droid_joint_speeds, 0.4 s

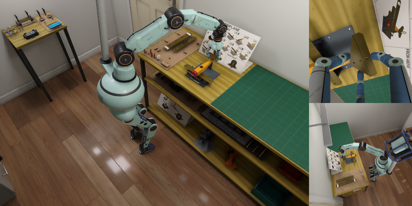R joints 14 49 61 2 62 23, 616 -154 921, 1 0 -100, 79 -62 0, 55, tips 0 -36 146, 32 18 146, -29 17 146. Torso joints 278. Base. Camera -402 -1114 2016, 29 57 -77, 86 -50 -4

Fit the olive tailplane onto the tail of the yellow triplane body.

[0.00, 0.01, 0.01, 0.02, -0.02, 0.05, 0.72, 0.000, 0.000, 0.000, 0.000, 0.000, 0.000, 0.000, 0.000, 0.000, 0.000, 0.000, 0.000, 0.000]
